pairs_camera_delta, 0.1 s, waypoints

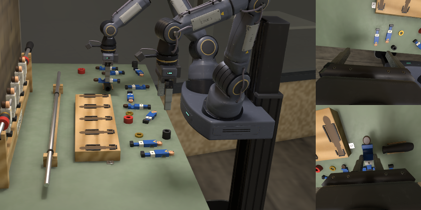R -228 -122 2094, -6 94 33, -9 -33 94, 29. L 20 -19 1486, -6 92 38, -17 -38 91, 110. Base. Camera 779, 6 -92 -38

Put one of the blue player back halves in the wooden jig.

R: position x=-40 y=+35 z=-91 rotation rx=-0.5 ry=-0.4 rz=+0.2 grip=-29 | L: position x=+0 y=+0 z=+0 | base forward=+0 left=+0 turn_left=+0.0
